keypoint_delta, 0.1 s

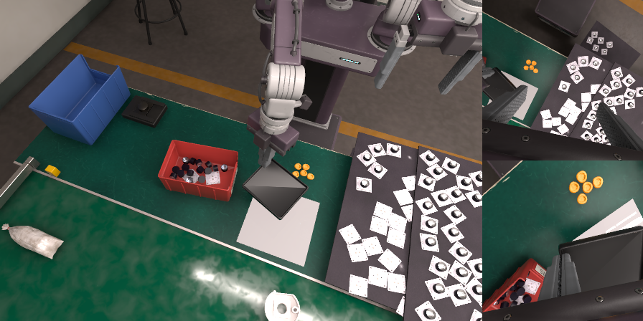R 66 660 381, -6 99 -8, 72 -1 -69, 2. L 326 405 405, 0 100 0, 99 0 -11, 110. Camera 766, 1 87 50, 100 -1 0

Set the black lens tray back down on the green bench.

R498535478494497475490496484 L500500500
